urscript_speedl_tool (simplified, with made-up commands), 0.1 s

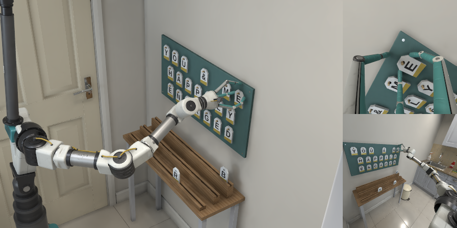R 323 958 1763, 84 1 54, -1 100 -1, 63, tips 0 -39 199, 32 19 199, -32 19 199. Base. Camera 1536, 1 52 85, 100 -1 0

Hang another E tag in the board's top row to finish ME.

speedl(in_tool([0.000, 0.000, 0.000, 0.00, 0.00, 0.00]), a=5)
rq_move(185)
set_thumb([0.000, -0.028, -0.001])
set_index([0.028, 0.016, -0.002])
set_middle([-0.020, 0.010, -0.001])
set_base([0.000, 0.000, 0.00])
